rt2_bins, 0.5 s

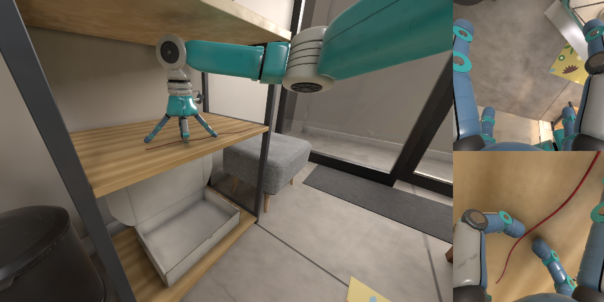R 624 -108 543, 3 0 -100, -100 8 -3, 16, tips 0 -15 111, 92 0 112, 0 14 111, -96 0 108. L 334 280 799, -1 0 -100, 0 -100 0, 126, tips 0 73 123, 73 0 123, 0 -73 123, -73 0 123. Base. Head -25 23. Camera 185 -33 704, 82 -39 -41, -42 -91 2

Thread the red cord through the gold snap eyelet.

0 128 127 122 129 134 128 222 128 128 128 129 128 127 128 128 128 128 128 128 128 128 128 128 128 128 0 128 128 128 128 128 128 128 128 128 128 128 128 128 128 128 128 128
